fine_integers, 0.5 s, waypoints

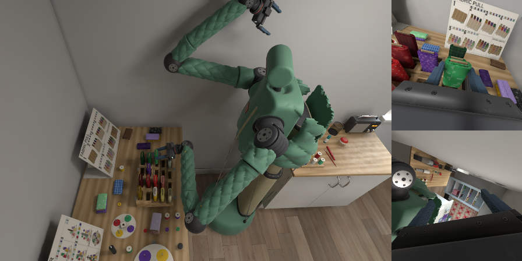R 113 -289 966, -82 -23 -52, -30 -60 74, 110. L 673 86 171, 92 14 -37, 16 -99 0, 55. Base. Camera 485 950 1462, -3 -65 -76, -99 -7 10
11328,-28904,96554,21416,-8790,-10308,11000,67274,8609,17090,-25274,-2023,-17060,5477,0,0,0

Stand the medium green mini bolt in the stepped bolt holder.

11316,-28786,96575,21415,-8791,-10301,11000,67362,8664,14472,-25276,-2029,-17066,4502,0,-3,1
